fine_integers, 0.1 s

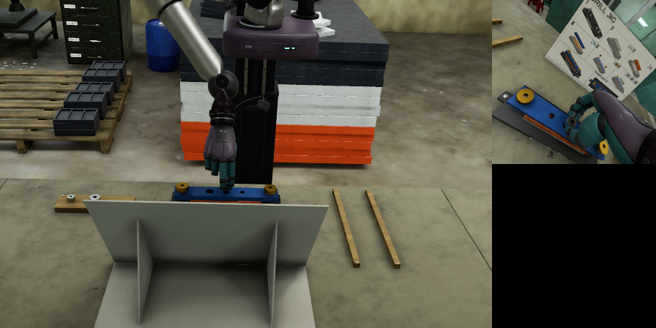R 534 -84 86, 0 0 -100, 100 0 0, 17, tips 15 30 124, 24 62 125, 6 62 125, -10 43 56, -22 42 51. Base. Camera 1648 -75 771, -87 3 -49, 1 100 4
53370,-8368,8641,22246,22167,25,1662,1537,3038,12375,2396,6207,12514,595,6193,12516,-994,4295,5579,-2189,4193,5113,0,0,0

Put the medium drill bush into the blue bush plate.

53393,-8484,8272,22280,22152,17,187,1691,4151,12066,2277,5553,12321,572,5681,12294,-1024,4238,5586,-2153,4198,5127,-11,-3,-1
